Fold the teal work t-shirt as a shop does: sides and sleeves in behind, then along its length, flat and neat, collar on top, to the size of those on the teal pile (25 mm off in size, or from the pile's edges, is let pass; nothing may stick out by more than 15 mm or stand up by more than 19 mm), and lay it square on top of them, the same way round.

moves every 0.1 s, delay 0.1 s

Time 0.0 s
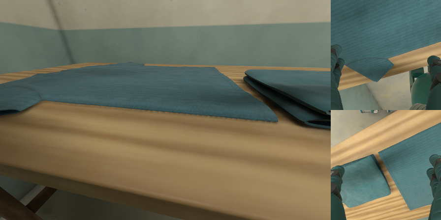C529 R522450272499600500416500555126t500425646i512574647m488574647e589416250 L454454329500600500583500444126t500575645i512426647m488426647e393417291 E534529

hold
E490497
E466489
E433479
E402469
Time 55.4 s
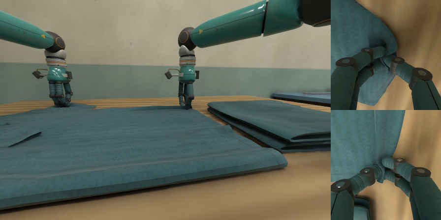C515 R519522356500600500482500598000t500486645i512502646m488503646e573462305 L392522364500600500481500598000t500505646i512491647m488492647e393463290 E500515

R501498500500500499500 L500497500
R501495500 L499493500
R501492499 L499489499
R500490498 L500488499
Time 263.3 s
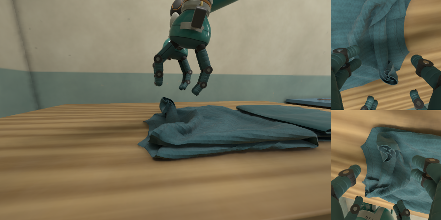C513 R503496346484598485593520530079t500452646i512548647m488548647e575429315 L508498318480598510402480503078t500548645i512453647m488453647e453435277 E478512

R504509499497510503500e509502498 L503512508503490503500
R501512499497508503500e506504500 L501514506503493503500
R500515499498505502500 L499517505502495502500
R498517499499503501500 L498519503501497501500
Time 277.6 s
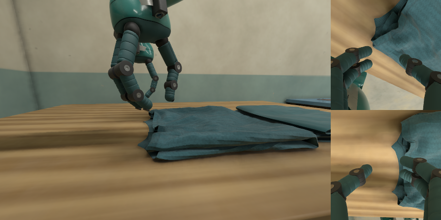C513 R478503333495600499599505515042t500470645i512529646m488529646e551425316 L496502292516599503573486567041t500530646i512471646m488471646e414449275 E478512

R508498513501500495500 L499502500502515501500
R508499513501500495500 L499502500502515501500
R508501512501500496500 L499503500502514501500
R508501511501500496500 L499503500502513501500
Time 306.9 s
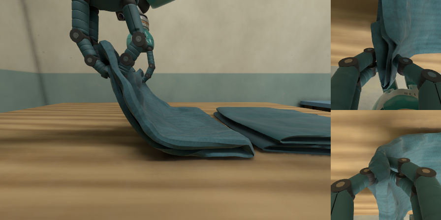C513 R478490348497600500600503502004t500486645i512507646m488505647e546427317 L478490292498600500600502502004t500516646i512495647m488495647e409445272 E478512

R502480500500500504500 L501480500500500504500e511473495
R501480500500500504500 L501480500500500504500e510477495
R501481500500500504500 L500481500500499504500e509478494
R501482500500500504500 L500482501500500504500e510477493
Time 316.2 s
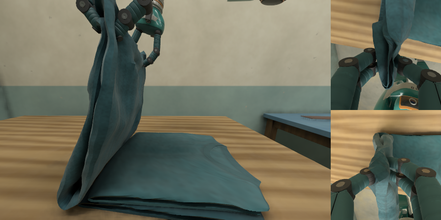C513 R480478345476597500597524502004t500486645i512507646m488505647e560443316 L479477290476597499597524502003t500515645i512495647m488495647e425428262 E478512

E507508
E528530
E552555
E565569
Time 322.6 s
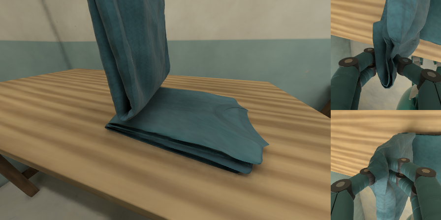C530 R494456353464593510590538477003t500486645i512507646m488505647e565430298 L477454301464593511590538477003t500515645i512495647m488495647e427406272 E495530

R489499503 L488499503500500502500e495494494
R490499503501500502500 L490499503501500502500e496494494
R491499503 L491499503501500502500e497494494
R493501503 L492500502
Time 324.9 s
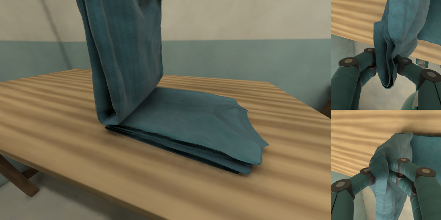C530 R494464353459590513587543478003t500486645i512507646m488505647e571435299 L476463301459591512588542478003t500515645i512495647m488495647e428406272 E495530

R513511495500500501500 L514512495
R514511495 L514512495
R514512495 L514512495e514500502
R513511495500500501500 L514512495500500501500e515500502
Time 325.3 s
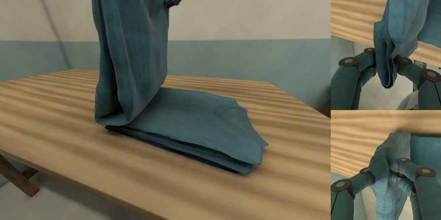C530 R499469351458590513587544478003t500486645i512507646m488505647e579438298 L481467299458590513587544478003t500515645i512495647m488495647e433407274 E495530

R513512495 L513511495
R513512496500500501500 L513512496
R512511496500500501500 L512512496501500501500
R511510496 L511511496
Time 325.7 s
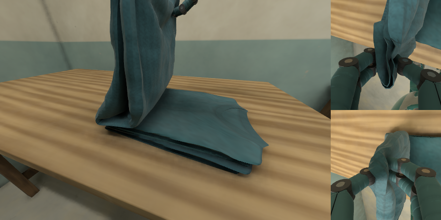C530 R506475349457589513586545478003t500486645i512507646m488505647e587441296 L487474297457589513587545478003t500515645i512495647m488495647e440408276 E495530

R511510496500500501500 L511510496
R510509496 L510509497
R509509496500500501500 L509509497500500501500
R508507497 L508508497
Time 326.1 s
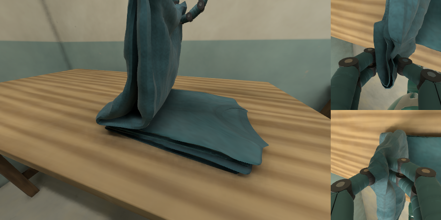C530 R510479347456589513586546478003t500486645i512507646m488505647e593444294 L492478295456589513586546478003t500515645i512495647m488495647e445410277 E495530

R507506498 L507507497
R506505498 L506506498
R503504498
hold
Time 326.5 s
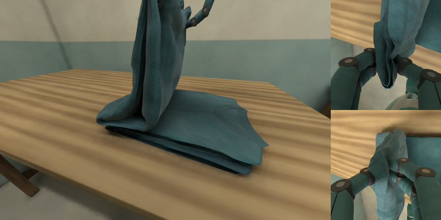C530 R513482346455589513586546478003t500486645i512507646m488505647e596445293 L495481294455589513586546478003t500515645i512495647m488495647e449411278 E495530

R500500500500500501500
L500500499
hold
L500500500500500501500
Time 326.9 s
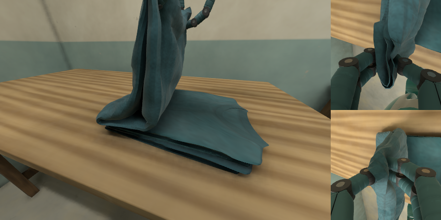C530 R513482346455588513585547478003t500486645i512507646m488505647e597446293 L495481294456589513586546478003t500515645i512495647m488495647e449412278 E495530

hold
hold
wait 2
R503501500 L503501499
R505502499 L506502498
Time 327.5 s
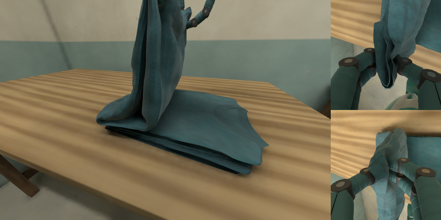C530 R513482346455588513585547478003t500486645i512507646m488505647e597446293 L495481294455588513586547478003t500515645i512495647m488495647e450412278 E495530

R508502497 L508502497501501501500
R509502497501500501500 L509503497
R509503497 L510503497
R510504496 L510504496500500501500
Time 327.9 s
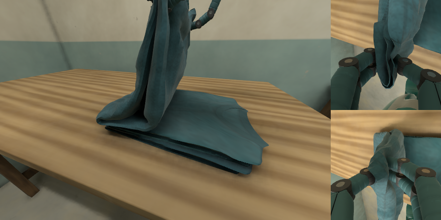C530 R517483346454588514585548478003t500486645i512507646m488505647e600446291 L499482293454588514585548478003t500515645i512495647m488495647e453412278 E495530

R510505496500499501500 L510505496
R511505496 L511505496501500501500
R512505496500500501500 L512505496501500501500
R512506496500500501500 L512506496500500502500
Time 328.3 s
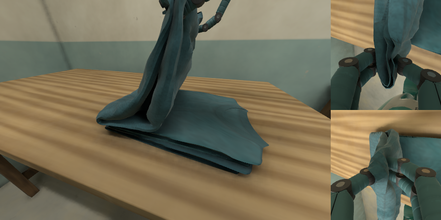C530 R521485344453587514585549479003t500486645i512507646m488505647e604448288 L503484291453587515584550478003t500515645i512495647m488495647e458414278 E495530

R512506496501500501500 L512507496500500502500e516502496
R511507496501500502500 L511507496
R511507496 L511506496501500501500
R511506496500500501500 L511506496501500501500
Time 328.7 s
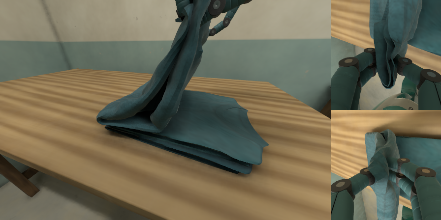C530 R526488342451586515583551479003t500486645i512507646m488505647e610449285 L508487290451586515583552479002t500515645i512495647m488495647e465415277 E495530

R510506497500500501500e510500491 L510507497501500502500
R509507497500500502500e508498492 L510507497
R508507497e508499492 L509507497
R507505497501500501500e507501493 L507506498500500501500
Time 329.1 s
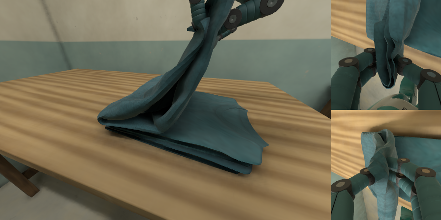C530 R531491341449585515582553479003t500486645i512507646m488505647e614450281 L513490288449584516582554479002t500515645i512495647m488495647e472418276 E495530

R506506497501500501500 L505506498
R505504498 L505503498501500501500
R503503499 L503502499
R501500500 L501501500
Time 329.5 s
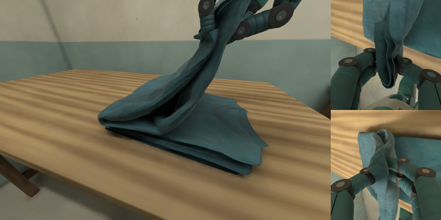C530 R533493340449584516582554480003t500486645i512507646m488505647e616450278 L515493287447583516581555479002t500515645i512495647m488495647e475419275 E495530

hold
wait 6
R501499500500500501500 L501499500
R503499499 L502499499
R504499499500500501500 L503499499
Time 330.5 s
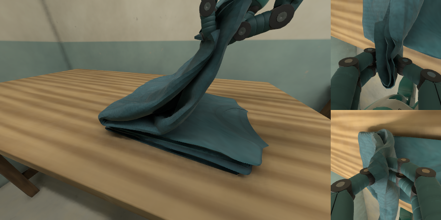C530 R533493340448584516581555480003t500486645i512507646m488505647e617450278 L515493287447583516581555480002t500515645i512495647m488495647e476420275 E495530

R504499499 L503499499500500501500
R504499498500500501500 L503499499
R504499498 L504499498
R505499498500500501500 L504499498
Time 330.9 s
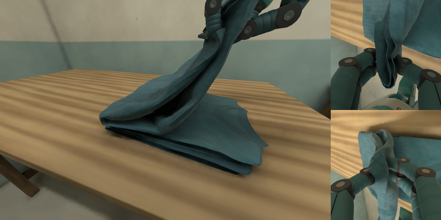C530 R535493339447583516581555480003t500486645i512507646m488505647e618450276 L516492287447583516580556480002t500515645i512495647m488495647e477420274 E495530

R505499498 L504499499500500501500
R505499498500500501500 L504499499
R505499498 L504499499
R504499499500500501500 L504499498
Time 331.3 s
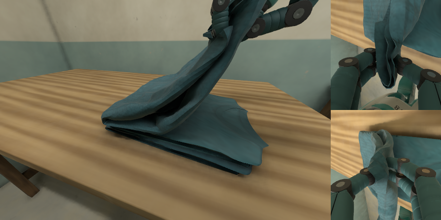C530 R537492338446582516580557480003t500486645i512507646m488505647e620450275 L518492286446583516580556480002t500515645i512495647m488495647e479421273 E495530

R504499499 L503499498
R504499499500500501500 L502499499500500501500
R503499499 L502500500
L502500500
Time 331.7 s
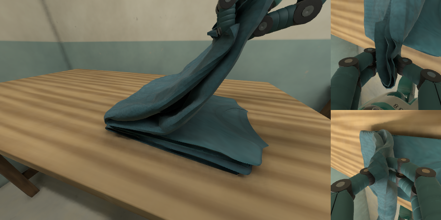C530 R539492338445582516579558480003t500486645i512507646m488505647e621450273 L520492286445582516579557479002t500515645i512495647m488495647e481421273 E495530

hold
hold
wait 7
R503501499 L502502499501500500500
R505503498 L503504498
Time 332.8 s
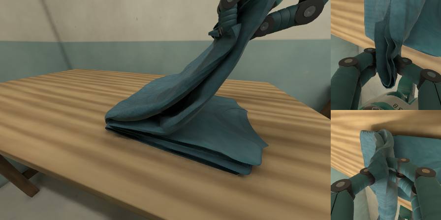C530 R539492338445582516579558480003t500486645i512507646m488505647e621450273 L520492286445582516579557479002t500515645i512495647m488495647e481421273 E495530

R507504497 L505505498501500501500
R507504497501499501500 L505506498
R508506498 L505507498500500501500
R507507498500500501500 L506508498500500501500
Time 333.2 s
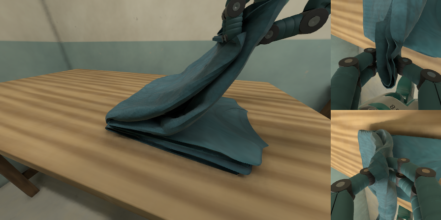C530 R542493337444581516579558480003t500486645i512506646m488505647e623450270 L522494285444581517579558480002t500515645i512495647m488495647e484423272 E495530

R507508497 L506509498501500501500
R506509497500500501500 L506510498501500501500
R506511498501500502500 L506511498501500501500
R506512498 L506512498
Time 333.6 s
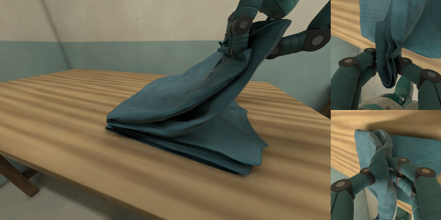C530 R545497336443581517578559481003t500486645i512506646m488505647e625451268 L524498284443580517578560481002t500515645i512495647m488495647e487426271 E495530

R506512498500500501500 L506511498500500502500
R505513498500500502500 L506512498
R506514498501500502500 L506512498501501502500
R505513498501500502500 L505512498
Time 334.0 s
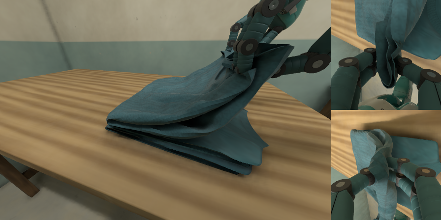C530 R547502335441579517577561481003t500485645i512506646m488505647e627452266 L527503283441579517577561481002t500514645i512495647m488495647e492431270 E495530

R505513497 L505513498501500502500
R505513498501500502500 L505513498
R505513498 L505513498501500502500
R504512498500500502500 L504512499
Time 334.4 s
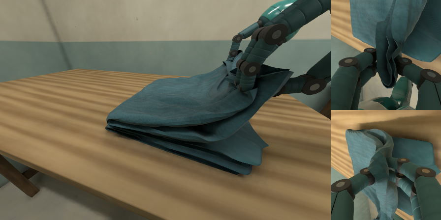C530 R549508334439577518575564482003t500485645i512506646m488505647e628454263 L529509282439577519575564481002t500514645i512495647m488495647e496435268 E495530

R503512498500500502500 L503511499500500501500
R503512499i500490496 L503511499500500501500
R502511499500500501500 L503511499
R501511499 L502510499501500501500
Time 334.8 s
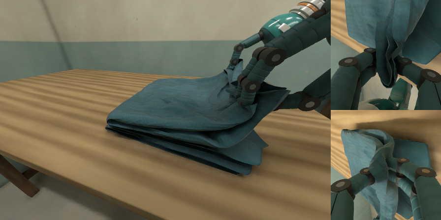C530 R551513334437576519573565482003t500485645i512506646m488505647e629455262 L530514282437575519573566482002t500514645i512495647m488495647e499440267 E495530

R501510499501500501500 L501509499
R501509499 L501509499
R501508500 L502508500
R501507500 L501506500
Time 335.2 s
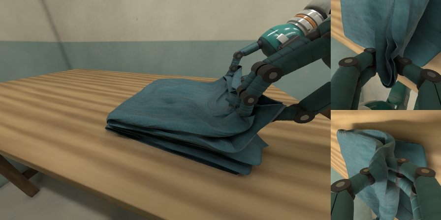C530 R551518333436575519572567482003t500485645i512506646m488505647e630457262 L531518281436575520573566482002t500514645i512495647m488495647e501443266 E495530

L500504500
R500501500500500501500 L500501500500501501500
hold
L500500500500500500500
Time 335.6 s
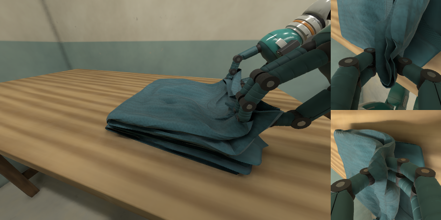C530 R552520333436574519572567482003t500485645i512506646m488505647e630458262 L531520281436574520572567482002t500514645i512495647m488495647e501445265 E495530

hold
hold
hold
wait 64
R501502500500500499500 L501502500
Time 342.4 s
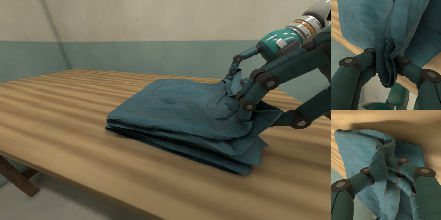C530 R551520333436574519572567482003t500485645i512506646m488505647e630458262 L531520281436574520572567482002t500514645i512495647m488495647e501445265 E495530

R501504500 L501504499499500499500
R501506500499500498500 L501506499
R502507500 L502507500499499498500
R502506500499500499500 L502507499
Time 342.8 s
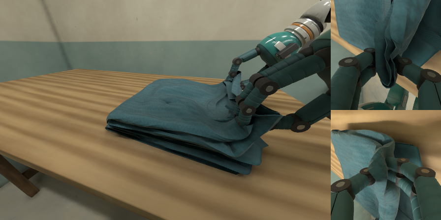C530 R552522333437576519574565482003t500485645i512506646m488505647e629458262 L532522281437575519573566482002t500514645i512495647m488495647e501446266 E495530

R501505499500500499500 L502505499500500498500
R500502500500500499500 L501503500500500499500
hold
R500500500
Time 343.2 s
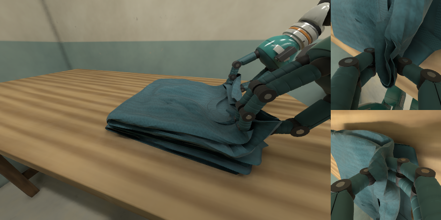C530 R553523333438577518574564482003t500485645i512506646m488505647e629459263 L533524281438577518575564482002t500514645i512495647m488495647e501447266 E495530

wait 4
Rt500511495i500496497m500493496 L500499500500501500500t500490495i500507496m500506496
R501500499500500499500t500498498i500509500m500508499 L500500499500501499500t500502499i500492499m500492499
R502500499500500498500t500488500i500519501m500519500 L501500499499500498500t500512500i500481500m500481500
R503501500499500497500t500485500i500520501m500521500 L503500499499500497500t500515501i500479500m500478500
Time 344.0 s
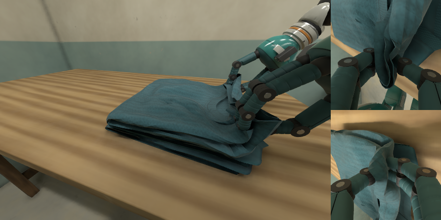C530 R553523333439577518575564482005t500485645i512508645m488507646e629459263 L533523281439577519575564481004t500514645i512493646m488493646e501447266 E495530

R504501500499500496500t500487501i500515501m500517500 L504501499499500496500t500513501i500482500
R504501499498500495500t500494500i500507500m500509500 L504501499499500495500t500506500i500491500m500492500
R505501498498500495500t500499500m500503500 L504501498498500495500i500497500
R505501498498500495500 L505502498498500494500
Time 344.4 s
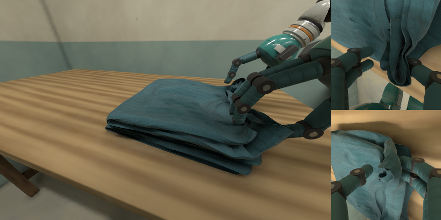C530 R554524333443581517578559480039t500471645i512527647m488527646e629458263 L534524280443581517578559480039t500529645i512473646m488473646e499446267 E495530

R506501498498500494500 L506502498498500494500
R506502498498500493500e498494503 L507502498498500493500
R507502498498500492500 L508502497498500493500e496495503
R508501498498500492500 L508501498498500493500
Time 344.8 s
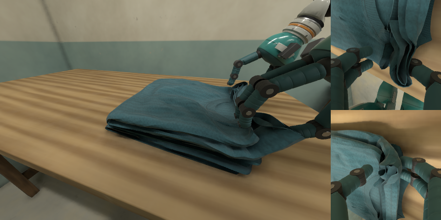C530 R557524332451586514583551479040t500471645i512528646m488528646e628456264 L537524280451586515583551479040t500529645i512472646m488472646e497444270 E495530

R508500498498500492500 L509500498498500492500
R508500498497500492500 L509501497497500492500
R508500497497500491500 L509501497497500492500
R509500497497500491500 L509500498497500491500
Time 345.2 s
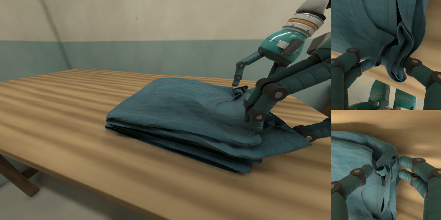C530 R561524331461592511589540477040t500471645i512528646m488528646e627454266 L541524278461591512589540477040t500529645i512472646m488472646e495442271 E495530

R509499497498500491500 L509500497497501491500
R510499498498500491500 L509500497497500491500
R509499498497500491500 L510500497497500492500
R509500498497500492500 L509499497498500492500
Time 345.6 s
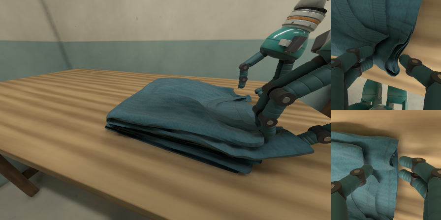C530 R565524330474596508593527476040t500471645i512528646m488528646e626453267 L545524277474596508593527476040t500529645i512472646m488472646e491441274 E495530

R508499498498500493500 L508499498498500493500
R507498498498500494500 L508499498498500494500
R506497497498500495500 L507498498498500495500
R506496498499500496500 L506496498499500496500
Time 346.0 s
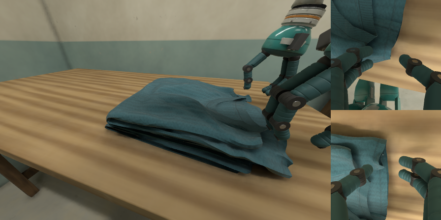C530 R569524328485599504596516475040t500471645i512528646m488528646e625453269 L550524276484599505595516475040t500529645i512472646m488472646e489441276 E495530

R506495498499500496500 L506495498499500496500
R505495498499500497500 L505495498499500496500
R504495499499500498500 L504495498499500497500
R503495499499500498500 L504495499499500498500
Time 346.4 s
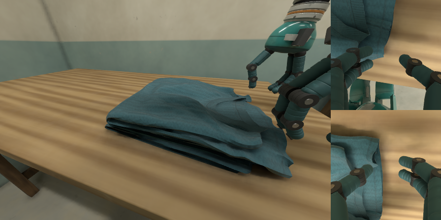C530 R572522328491600503596510475040t500471645i512528646m488528646e625452269 L552522275490599503596510475040t500529645i512472646m488472646e487440277 E495530

R503495499500500498500 L503495499
R502496500 L502496499500500499500
R501497500500500499500 L502498500500500499500
L501499500
